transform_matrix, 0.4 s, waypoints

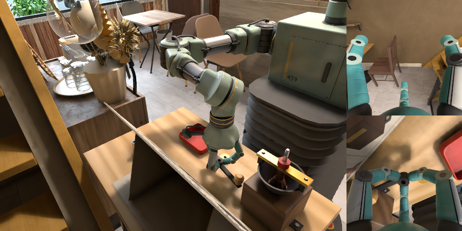R 456 -7 39, -1 0 -100, -92 -38 1, 16, tips 0 -17 132, 14 8 132, -13 8 132. L 399 508 381, 99 14 -7, 15 -89 43, 142, tips 0 82 147, 71 -41 147, -71 -41 147. Base. Camera 802 324 540, -43 -70 -57, -82 56 -7
right matrix: 0.384 -0.923 -0.007 0.456 -0.923 -0.384 0.000 -0.007 -0.003 0.006 -1.000 0.039; gripper: 0.016; thumb: 0.000 -0.017 0.132; index: 0.014 0.008 0.132; middle: -0.013 0.008 0.132
left matrix: 0.005 0.154 0.988 0.399 0.441 -0.887 0.136 0.508 0.898 0.435 -0.072 0.381; gripper: 0.142; thumb: 0.000 0.082 0.147; index: 0.071 -0.041 0.147; middle: -0.071 -0.041 0.147
base: 0.000 0.000 0.000

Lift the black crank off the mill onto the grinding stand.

right matrix: 0.379 -0.926 -0.004 0.456 -0.926 -0.379 0.004 -0.007 -0.005 0.002 -1.000 0.003; gripper: 0.001; thumb: 0.000 -0.002 0.122; index: -0.006 -0.004 0.114; middle: 0.007 -0.004 0.114
left matrix: 0.005 0.154 0.988 0.399 0.441 -0.887 0.136 0.509 0.898 0.435 -0.072 0.381
